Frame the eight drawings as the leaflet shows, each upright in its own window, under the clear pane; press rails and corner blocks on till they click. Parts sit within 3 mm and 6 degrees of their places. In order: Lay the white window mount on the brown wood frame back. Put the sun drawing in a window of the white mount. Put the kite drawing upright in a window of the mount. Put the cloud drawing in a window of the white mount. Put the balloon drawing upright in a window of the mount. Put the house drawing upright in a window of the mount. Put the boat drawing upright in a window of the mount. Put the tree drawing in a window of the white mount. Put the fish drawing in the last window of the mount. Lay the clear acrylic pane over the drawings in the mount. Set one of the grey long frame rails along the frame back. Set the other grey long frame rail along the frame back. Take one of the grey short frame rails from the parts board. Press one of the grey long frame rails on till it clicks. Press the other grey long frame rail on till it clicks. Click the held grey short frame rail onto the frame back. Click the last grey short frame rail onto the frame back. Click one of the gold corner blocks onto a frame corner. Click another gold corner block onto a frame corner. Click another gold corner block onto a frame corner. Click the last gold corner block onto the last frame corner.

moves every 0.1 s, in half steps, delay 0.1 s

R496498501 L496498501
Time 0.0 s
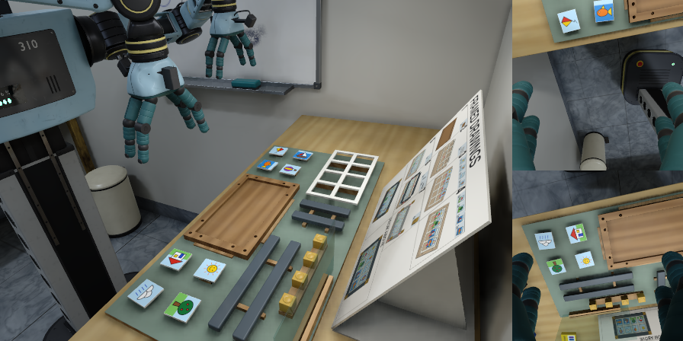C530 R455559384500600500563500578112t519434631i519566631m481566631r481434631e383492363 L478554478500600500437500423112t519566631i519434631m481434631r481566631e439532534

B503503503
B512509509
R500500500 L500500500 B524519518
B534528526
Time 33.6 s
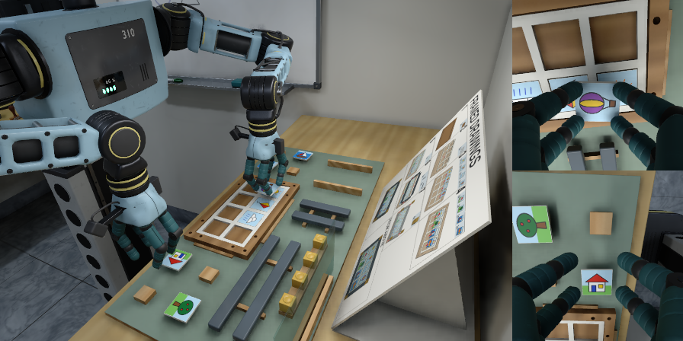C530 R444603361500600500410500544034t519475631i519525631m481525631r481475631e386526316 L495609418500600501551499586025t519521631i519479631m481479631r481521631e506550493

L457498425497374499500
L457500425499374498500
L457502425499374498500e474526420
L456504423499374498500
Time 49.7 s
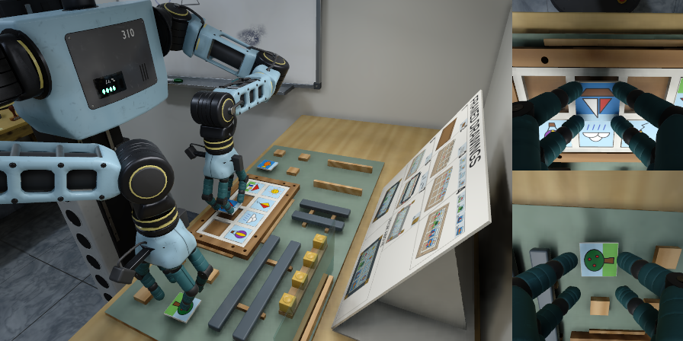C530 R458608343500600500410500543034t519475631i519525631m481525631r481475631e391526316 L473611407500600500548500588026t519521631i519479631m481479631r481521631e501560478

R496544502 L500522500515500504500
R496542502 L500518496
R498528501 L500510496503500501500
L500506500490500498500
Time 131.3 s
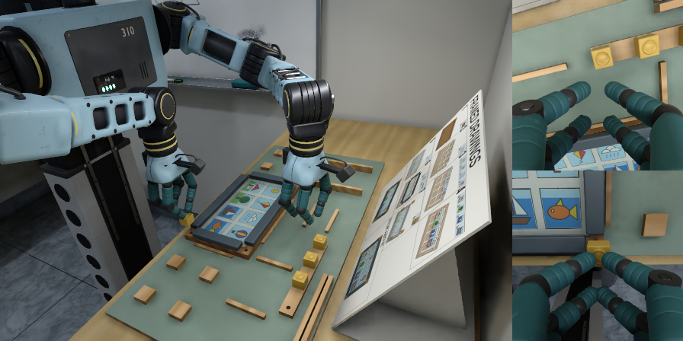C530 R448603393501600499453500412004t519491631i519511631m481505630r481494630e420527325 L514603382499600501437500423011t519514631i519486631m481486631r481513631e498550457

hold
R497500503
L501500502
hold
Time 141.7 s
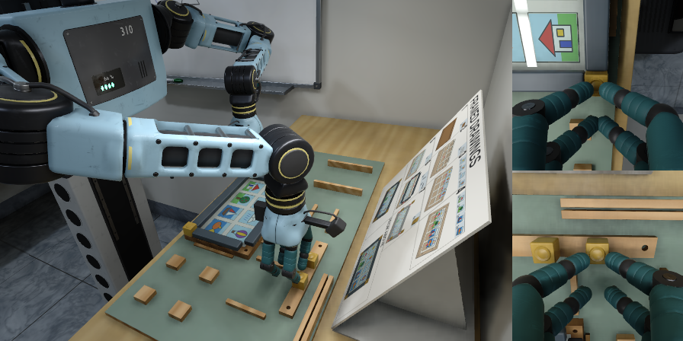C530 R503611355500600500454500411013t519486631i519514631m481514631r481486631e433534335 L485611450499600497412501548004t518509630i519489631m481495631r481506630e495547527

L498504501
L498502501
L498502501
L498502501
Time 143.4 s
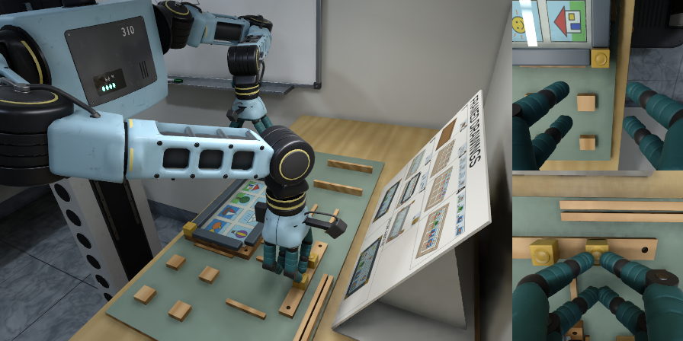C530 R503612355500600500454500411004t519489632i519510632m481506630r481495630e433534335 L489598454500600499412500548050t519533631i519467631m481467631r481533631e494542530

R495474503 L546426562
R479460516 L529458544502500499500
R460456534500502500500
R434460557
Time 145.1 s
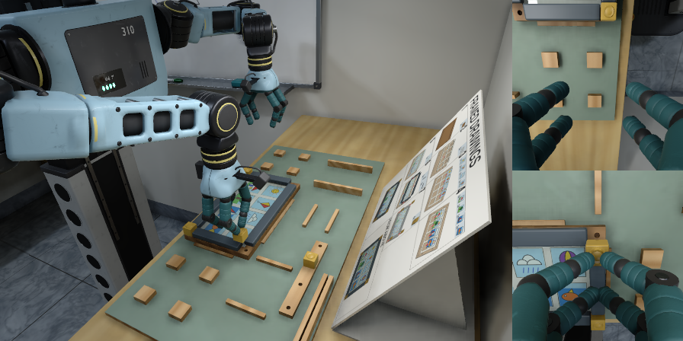C530 R477603378500600500453500412004t518490631i519510632m481506630r481495630e423527327 L497586464500600500412500548050t519533631i519467631m481467631r481533631e487532540

R511530491
R505526496
R500518500499500498500
R495512504
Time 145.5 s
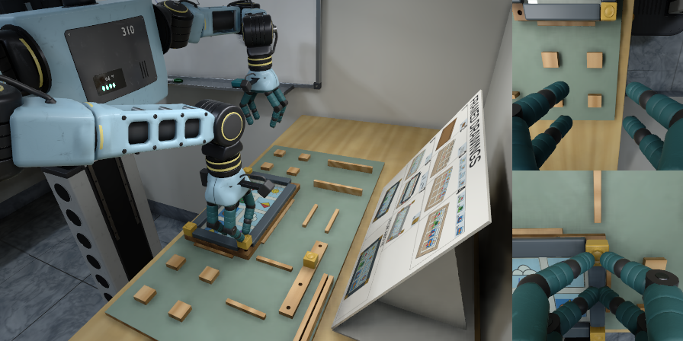C530 R479607376500600500453500412004t518490631i519510632m481506630r481495630e424529328 L497586464500600500412500548050t519533631i519467631m481467631r481533631e487532540

R495514504
R496518502
hold
hold
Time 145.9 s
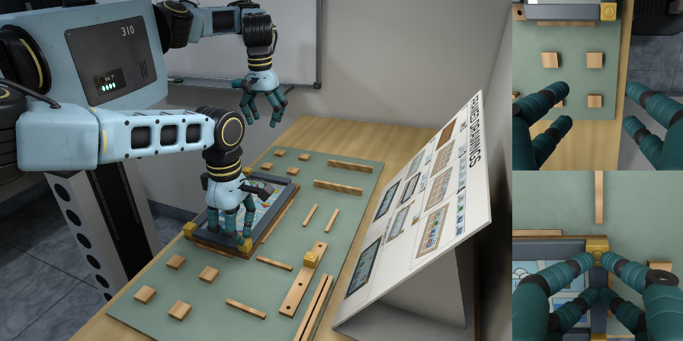C530 R479610377501600499453500412004t518490631i519510632m481506630r481495630e425530328 L497586464500600500412500548050t519533631i519467631m481467631r481533631e487532540

hold
R497506499500500500500
hold
hold
R497512499
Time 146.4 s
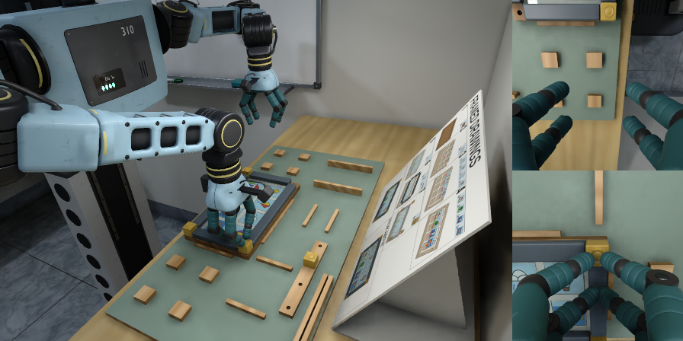C530 R479610377502600499453500412004t518490631i519510632m481506630r481495630e425530328 L497586464500600500412500548050t519533631i519467631m481467631r481533631e487532540

R497520499
R497524499
R497526499
hold
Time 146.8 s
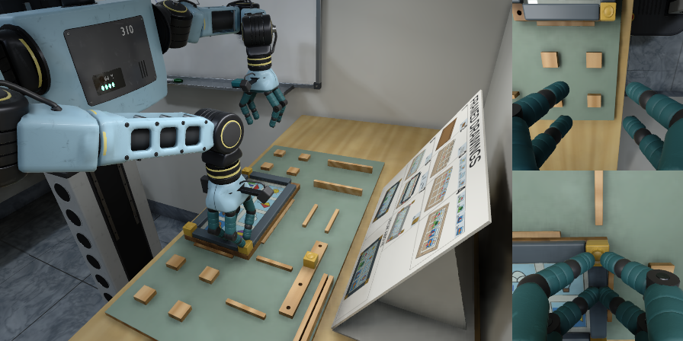C530 R479610377502600499453500412004t518490631i519510632m481506630r481495630e425530328 L497586464500600500412500548050t519533631i519467631m481467631r481533631e487532540

R497522499
R497512499
R497502499
R497500499
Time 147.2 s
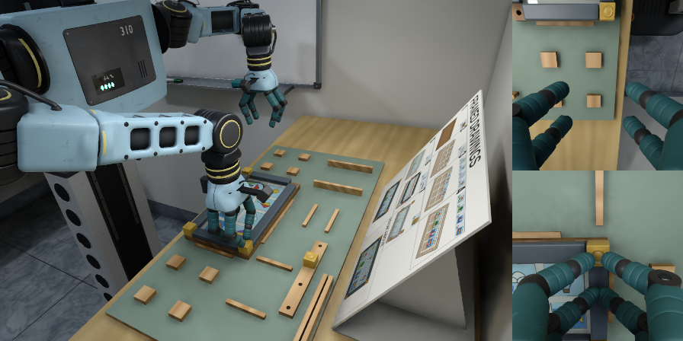C530 R479611377503600498453500412004t518490631i519511631m481506630r481495630e425531328 L496586464500600499412500548050t519533631i519467631m481467631r481533631e487532540

hold
hold
hold
hold
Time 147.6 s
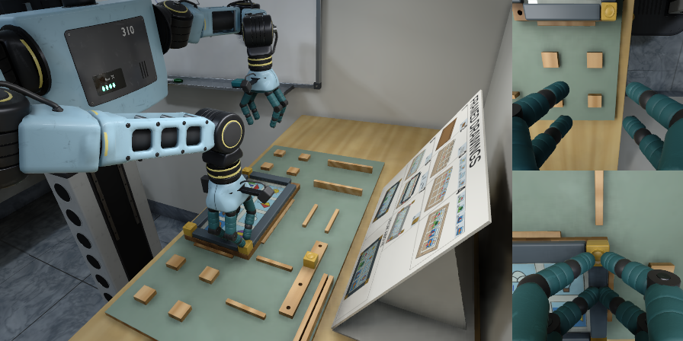C530 R479610377502600499453500412004t518490631i519510632m481506630r481495630e425530328 L497586464500600500412500548050t519533631i519467631m481467631r481533631e487532540

Rr500512494 L502494510
R496500500t500508496i500487494m500492496r500507496 L507492519
R496498500t500501499i500496498m500501499r500498499 L507500521
R496496500t500496500i500503500m500507501r500492501 L506510517
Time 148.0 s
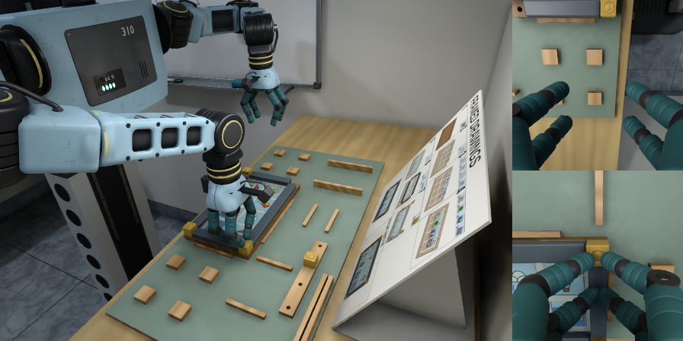C530 R479610377502600499453500412004t518490631i519510631m481506630r481495630e425530328 L498585465500600500412500548050t519533631i519467631m481467631r481533631e486531541

R498486501t500496500i500504500m500507501r500492501 L502514510
R502476499i500505500
R521468493i500502500
R543464483
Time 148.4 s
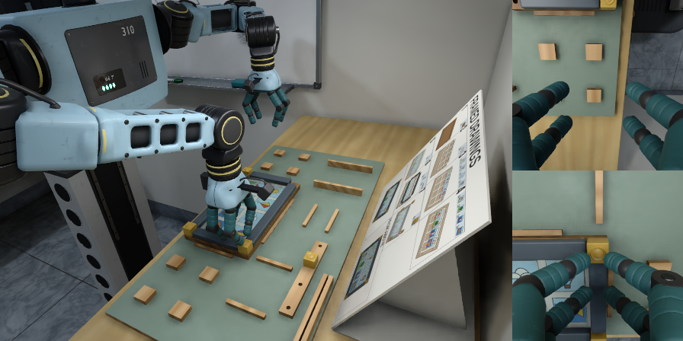C530 R479608377501600499453500412012t518486631i519514631m481513631r481487631e425530328 L498587467500600500412500548050t519533631i519467631m481467631r481533631e484530542

R575466472e532484523
R598472464501500502500
R613482459
R618490459
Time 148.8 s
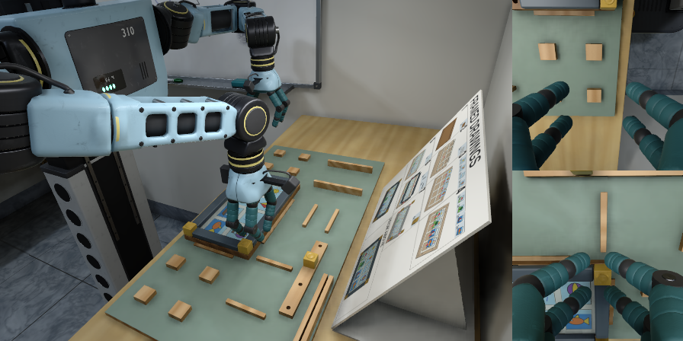C530 R491603372500600499453499412012t518486631i519514631m481514631r481486631e429528331 L498587467500600500412500548050t519533631i519467631m481467631r481533631e484530542

R602502464502498499500
R580512472
R547512483
hold
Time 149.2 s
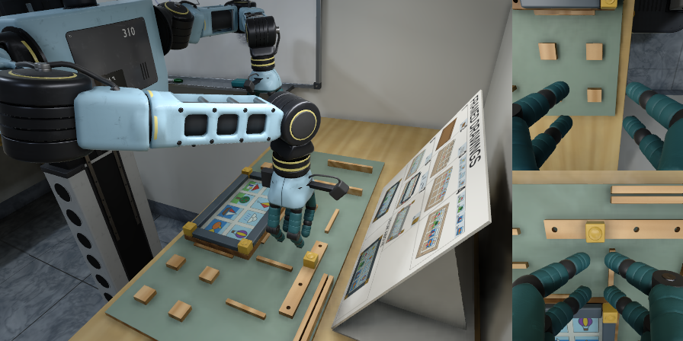C530 R508604367499600501453500412012t518486631i519514631m481514631r481486631e437530340 L499587467500600500412500548050t519533631i519467631m481467631r481533631e484530542

hold
R499500498
hold
hold
R499522498
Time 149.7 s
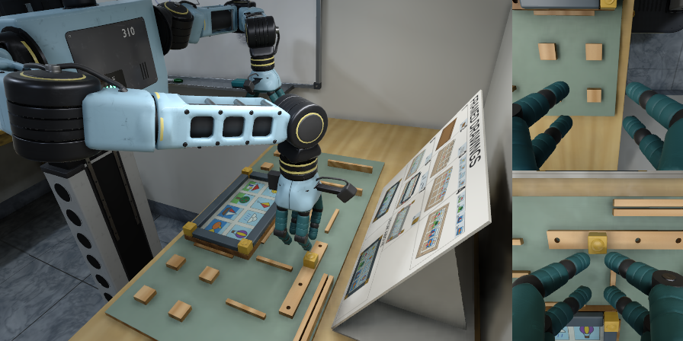C530 R509604367500600500454500411012t518486631i519514631m481514631r481486631e439531341 L498587467500600500412500548050t519533631i519467631m481467631r481533631e484530542

R499542498
R499548498
R497538499
hold
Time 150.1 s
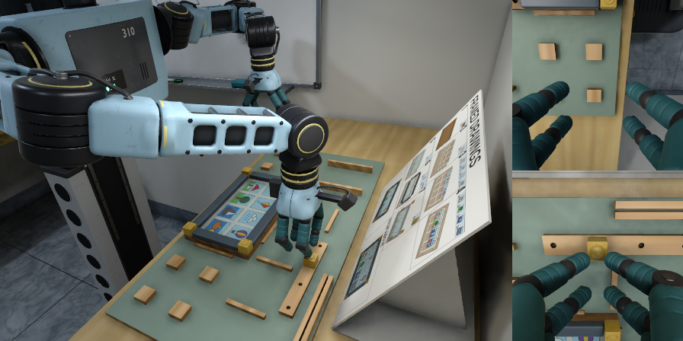C530 R510609366500600500454500411012t518486631i519514631m481514631r481486631e440534343 L498587467500600500412500548050t519533631i519467631m481467631r481533631e484530542

hold
hold
hold
R497500499
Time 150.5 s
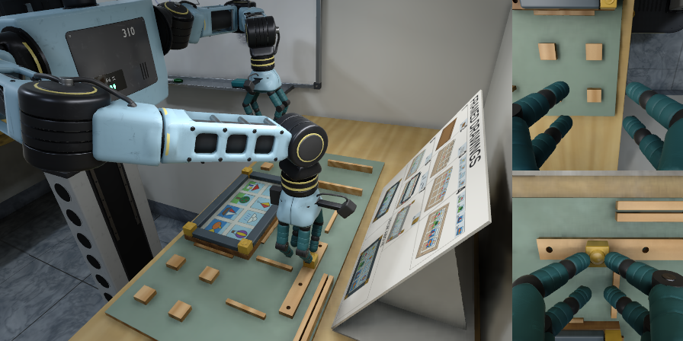C530 R510612366500600500454500411012t518486631i519514631m481514631r481486631e440535343 L499587467500600500412500548050t519533631i519467631m481467631r481533631e484530542

hold
hold
R497500499
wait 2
Rt500505500i500495500m500495500r500505500
R497500499
Rt500506500i500494500m500495500r500505500
Rt500506499i500493499m500495500r500505500
R497504499t500502500i500493499m500495500r500505500
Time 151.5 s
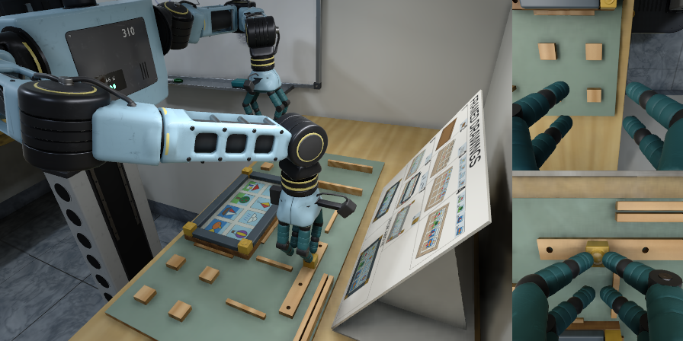C530 R510612366500600500454500411006t518490632i519511632m481509631r481490631e440535343 L498587467500600500412500548050t519533631i519467631m481467631r481533631e484530542

Rt500504499i500495498m500497499r500503499
Rt500507497i500490495m500493496r500507496
Rt500511495i500485493m500488493r500512493
Rt500511495i500483492m500487493r500513493
Rt500511495
R497496497
R497484497
